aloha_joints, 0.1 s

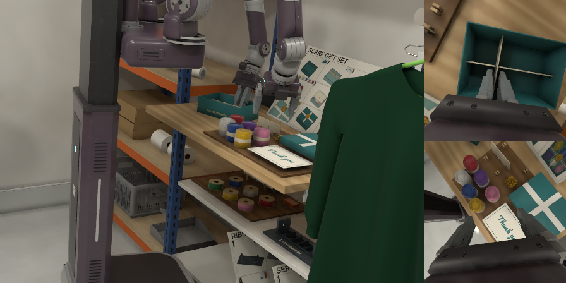R joints 44 23 43 103 48 36 15, 310 -297 148, 13 48 -87, 97 -25 1, 94. L joints -2 62 16 87 20 36 14, 397 133 39, -32 -19 -93, -50 87 0, 16. Torso joints 803. Base. Camera -484 -1800 568, 36 88 -30, 93 -35 10
[-0.034, 1.088, 0.272, 1.515, 0.344, 0.625, 0.243, 0.17, 0.773, 0.410, 0.750, 1.798, 0.834, 0.623, 0.260, 1.00, 0.803, 0.000, 0.000, 0.000]

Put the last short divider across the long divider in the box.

[-0.033, 1.059, 0.271, 1.537, 0.340, 0.632, 0.248, 0.17, 0.773, 0.410, 0.751, 1.799, 0.834, 0.622, 0.259, 1.00, 0.803, 0.000, 0.000, 0.000]
